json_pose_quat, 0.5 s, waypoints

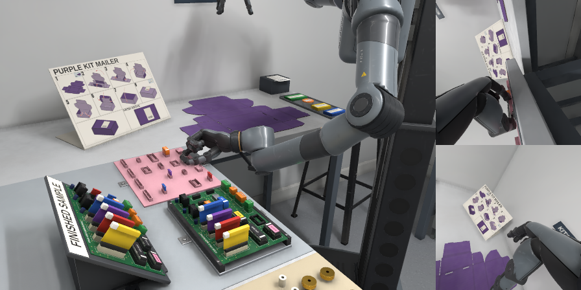R 508 -196 1239, 0 0 -100, 100 0 0, 96, tips 17 -13 122, 29 106 123, 6 107 125, -18 107 121. L 516 317 872, 69 65 -33, -72 67 -19, 14, tips 16 -26 123, 25 -67 125, 6 -44 72, -13 -40 64. Base. Camera 159 1225 1342, 26 -88 -41, -96 -28 0
{"right": {"position": [0.508, -0.196, 1.239], "rotation": [0.000, -0.707, -0.707, 0.000], "gripper": 0.096, "thumb": [0.017, -0.013, 0.122], "index": [0.029, 0.106, 0.123], "middle": [0.006, 0.107, 0.125], "ring": [-0.018, 0.107, 0.121]}, "left": {"position": [0.516, 0.317, 0.872], "rotation": [0.557, -0.377, 0.723, 0.159], "gripper": 0.014, "thumb": [0.016, -0.026, 0.123], "index": [0.025, -0.067, 0.125], "middle": [0.006, -0.044, 0.072], "ring": [-0.013, -0.040, 0.064]}, "base": [0.000, 0.000, 0.000]}

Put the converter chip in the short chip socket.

{"left": {"position": [0.516, 0.317, 0.882], "gripper": 0.000, "thumb": [0.017, -0.034, 0.121], "index": [0.024, -0.056, 0.122], "middle": [0.006, -0.044, 0.067], "ring": [-0.013, -0.041, 0.058]}}
